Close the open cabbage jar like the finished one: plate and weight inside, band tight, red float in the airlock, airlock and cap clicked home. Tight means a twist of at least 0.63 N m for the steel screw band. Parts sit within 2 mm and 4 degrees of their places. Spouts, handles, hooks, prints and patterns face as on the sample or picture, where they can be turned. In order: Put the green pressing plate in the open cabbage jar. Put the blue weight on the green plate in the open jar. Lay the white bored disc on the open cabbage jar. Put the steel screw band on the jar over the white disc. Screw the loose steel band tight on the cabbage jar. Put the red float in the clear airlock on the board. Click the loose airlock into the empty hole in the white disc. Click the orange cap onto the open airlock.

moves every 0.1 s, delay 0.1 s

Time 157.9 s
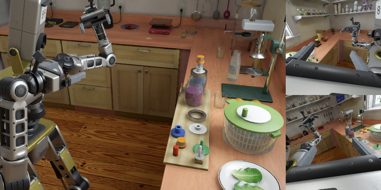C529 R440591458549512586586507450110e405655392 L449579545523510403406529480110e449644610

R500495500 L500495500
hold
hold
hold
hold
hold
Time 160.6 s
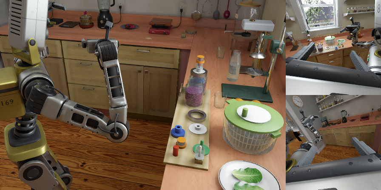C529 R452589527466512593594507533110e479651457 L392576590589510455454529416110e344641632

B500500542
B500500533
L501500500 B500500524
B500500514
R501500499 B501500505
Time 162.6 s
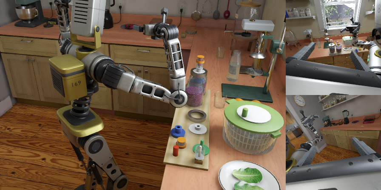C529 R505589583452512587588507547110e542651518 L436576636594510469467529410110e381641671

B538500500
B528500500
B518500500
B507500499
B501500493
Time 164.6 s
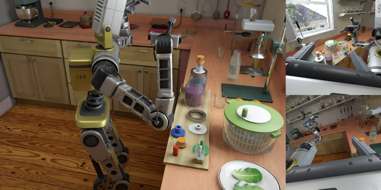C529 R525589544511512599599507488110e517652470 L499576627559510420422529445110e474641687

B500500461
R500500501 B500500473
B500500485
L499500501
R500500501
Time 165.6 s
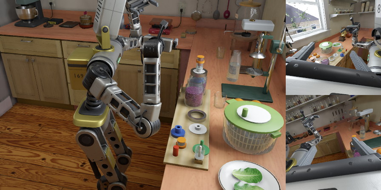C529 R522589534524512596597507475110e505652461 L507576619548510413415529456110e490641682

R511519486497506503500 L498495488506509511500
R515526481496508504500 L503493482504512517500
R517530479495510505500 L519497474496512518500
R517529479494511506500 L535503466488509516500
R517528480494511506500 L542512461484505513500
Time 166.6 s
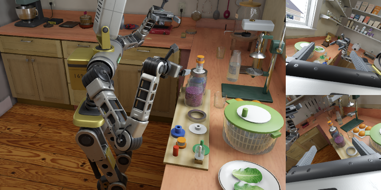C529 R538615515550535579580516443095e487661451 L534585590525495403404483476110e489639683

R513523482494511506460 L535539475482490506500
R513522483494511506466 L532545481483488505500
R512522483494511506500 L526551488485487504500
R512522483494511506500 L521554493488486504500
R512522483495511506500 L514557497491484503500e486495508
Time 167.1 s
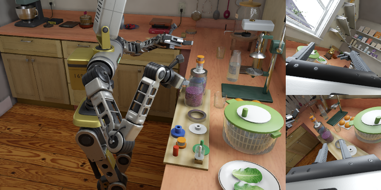C529 R544627506559549564565517426036e480660447 L551609580545471416413466465110e488654679

R512522482495511506500 L508559500494483502500
R512523482494511506500 L503561503498481503500
R512523482494511506500e497499498 L497560502501480502500
R512522482494511506500 L493560501505476502500
R512523482494511506500 L491558498509472502500
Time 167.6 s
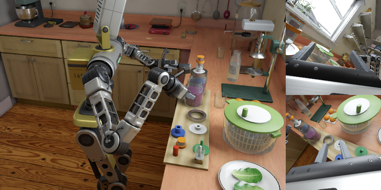C529 R551639496564562545547515413036e476660444 L553641580571468437430461440110e482658679

R511523482494511506500 L493550494514469503500
R511525481494511506500 L496542490517467505500
R512526481494511506500 L499534487519468508500
R512527481494511506500 L500528486520471511500
R512527480495511506500 L498522485519476513500
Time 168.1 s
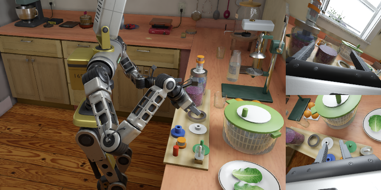C529 R557653486564573525527509404036e475659443 L550664575597489481479479405110e479684657

R512529480495511506500 L496517485517481513500
R511532482495510506500 L496511488512488510500
R510532484495509505500 L496506493507493507500
R506525489496507503500 L498502497
R503517494497504502500 L499500499501499501500
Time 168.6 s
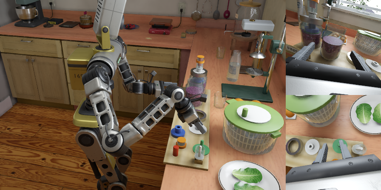C529 R563669477559581506508502400036e476661445 L548671569599508506506500400110e480695631

R501509498
hold
hold
R500499500
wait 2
R501504496 L507501501
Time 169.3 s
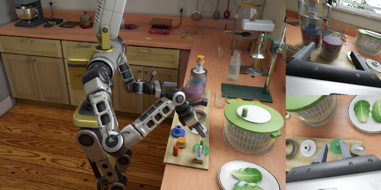C529 R564672476558581503506500400036e476661445 L548671569599509506506500400110e480695630

R503510492 L515501501
R503519493 L527502502
R502524496500501500500e492510504 L537502503
R501521498 L542504503
R501514500 L540504503
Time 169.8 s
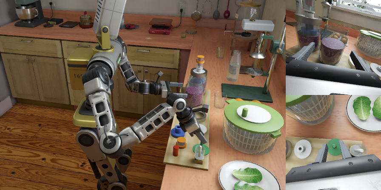C529 R565679473558582503506500400036e473664445 L559672570599509506506500400110e485693630

R500507500 L530503502
L519501501
L509500500
hold
hold
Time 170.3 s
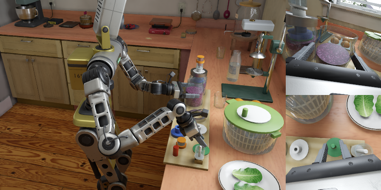C529 R565683473558581503505500400036e471665446 L573673571599509506506500400110e491691630

R500500500500500500464 L500500500500500500460
L500500500500500500460
L500500500500500500460
L500500500500500500490
L500500500500500500490
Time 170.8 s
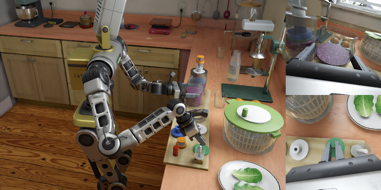C529 R565683473558581503505500400012e471665446 L573673571599509506506500400099e491691630

L500500500500500500490
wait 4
R500493501
R500486503500499500500
R500475513500495500500
R500469525500492500500
R500465540500488500500
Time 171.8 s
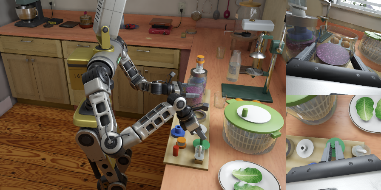C529 R565675477558581506510500400012e474664446 L573673571599509506506500400099e491691630

R500466551500485500500
R500468557500482500500
R500470559500481500500
R500473560501480500500
R500475561501479500500
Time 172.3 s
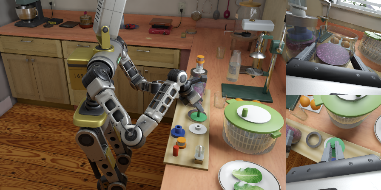C529 R565658505554582522539499408012e492660454 L573673571599509506507500400099e491691630

R500476561500479500500e536482526
R500477562500480500500e534479528
R500478562501482500500e532482534
R501480561501483500500e529485538
R502484555500486500500e524486537
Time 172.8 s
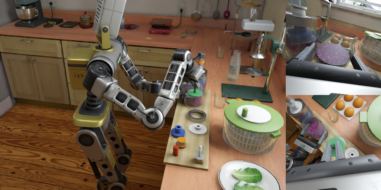C529 R564646538541582540569500428012e511651470 L573673571599509507507500400099e491691630

R502489547500489500500
R502493533500493499500
R502496520501496499500
R502499509
hold
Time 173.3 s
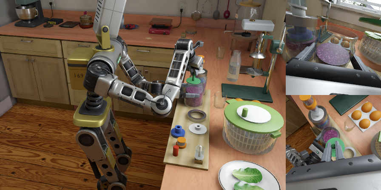C529 R565641557535581546580500439012e520645485 L573673571599509506507500400099e491691630

R500500499500500500500
R500500499
R500500500
R502500504
R504500510
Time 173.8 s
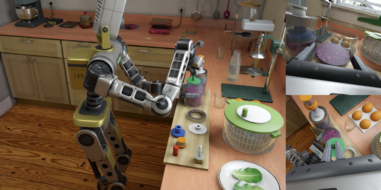C529 R565641558535581546580500439012e520645485 L573673571599509506506500400099e491691630

R508500519
R510500526
R511504527
R510508523
R506509514
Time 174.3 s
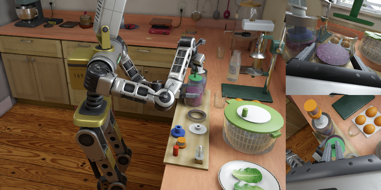C529 R570643569535582546580500440012e523642493 L573673571599509506507500400099e491691630

R502510505
R500511500
R500512500
R500516500
R500522500e495516498
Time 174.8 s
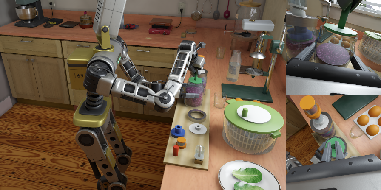C529 R571649572535581546580500439012e522645495 L573673571599509506506500400099e491691630

R500525500
R500525500
R500521499
R500515500
R500507500
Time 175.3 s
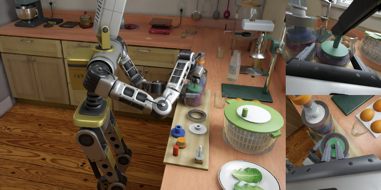C529 R571661571535581546580500439012e519652493 L573673571599509506506500400099e491691630

hold
hold
R500501500
R500502501500500500510
hold
hold
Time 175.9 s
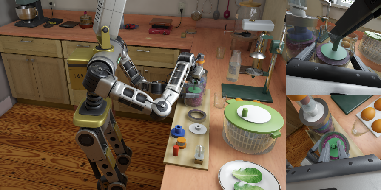C529 R571662572535581546580500439022e519654493 L573673571599509506506500400099e491691630

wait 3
R500494500
R500486500
R499477497500501500500
R497474492499502501500
R492480481498504502500
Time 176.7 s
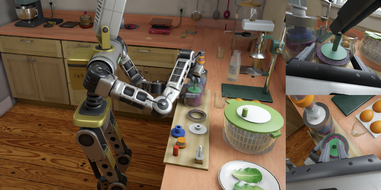C529 R571657571535581546579500439022e520651493 L573673571599509506506500400099e491691630

R487490468498507502500
R482500455497510503500e490508472
R478507446495513505532e486505462
R476513441495516506500e482494451
R475516439495517506500e476487443
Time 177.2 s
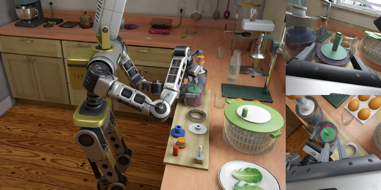C529 R563653552537585536569500428040e517650481 L573673571599509506506500400099e491691630

R475518439495518507500e472486446
R475520440495518508500e468488451
R475523441496517508500e464493458
R475525443497516508500
R478525450497513507500
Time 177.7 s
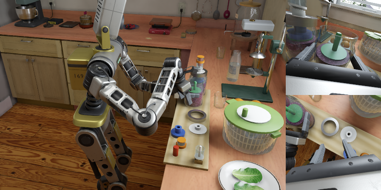C529 R550662520535592517543500410054e501644454 L573673571599509506506500400099e491691630

R482524460498510505500
R488520474499507503500
R494515486499504502500
R498508495
hold
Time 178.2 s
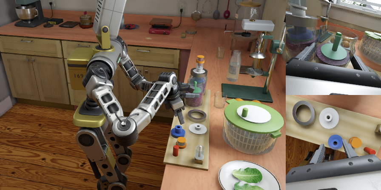C529 R542674502530595509527500404054e485645442 L573673571599509506506500400099e491691630

hold
hold
R500505500
R501512500
R501521499
R502525499
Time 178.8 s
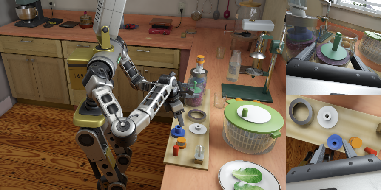C529 R542677502530595508527500404054e485646442 L573673571599509506506500400099e491691630

R501521499
R501513500
hold
hold
R500500500
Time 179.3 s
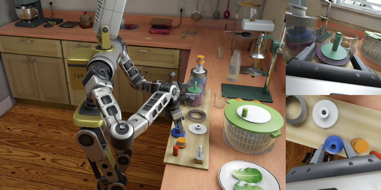C529 R543685501530595508527500404054e482649442 L573673571599509506506500400099e491691630

R500500500500500500460
R500500500500500500460
R500500500500500500464
hold
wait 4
R500494500
